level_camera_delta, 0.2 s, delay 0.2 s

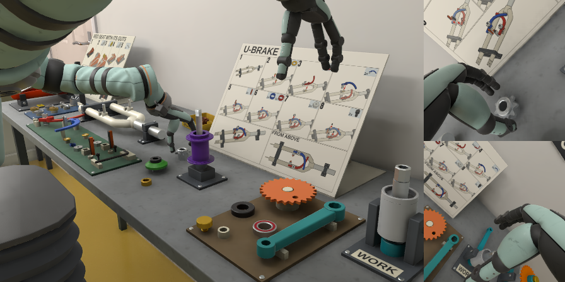R 129 92 562, 0 100 0, 80 0 61, 81, tips 13 -10 103, 18 89 104, 3 90 105. L -88 346 974, 0 100 0, -76 0 -65, 50, tips 12 -8 105, 20 -70 106, 6 -70 105. Base. Camera 1203, -1 33 95, 100 4 0

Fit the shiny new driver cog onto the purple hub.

R500500500 L500514500500500500495t501498499m500503500 B500500500
